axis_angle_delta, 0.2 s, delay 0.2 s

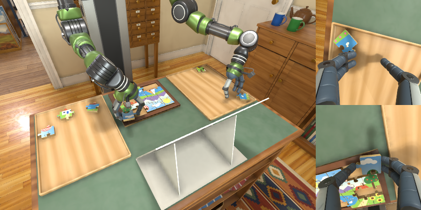R 545 -128 49, 1 0 -100, -20 -98 0, 55, tips 0 -36 145, 12 36 147, -12 36 147. L 639 365 51, 17 5 -98, 15 -99 -3, 56, tips 0 37 145, 12 -36 146, -12 -36 146. Base. Camera 1061 -284 585, -64 36 -68, 48 88 2

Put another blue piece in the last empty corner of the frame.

right position: -1.7 1.5 -0.3; rotation: -0.02 0.06 1.00 10.0; gripper: 4.0; thumb: 0.0 0.5 -0.1; index: 0.0 -0.4 -0.1; middle: 0.0 -0.4 -0.1
left position: 2.3 6.2 -1.3; rotation: -0.14 0.18 0.97 41.1; thumb: 0.0 -0.1 0.0; index: 0.0 0.0 0.0; middle: 0.0 -0.1 0.0
base: 0.0 0.0 0.0
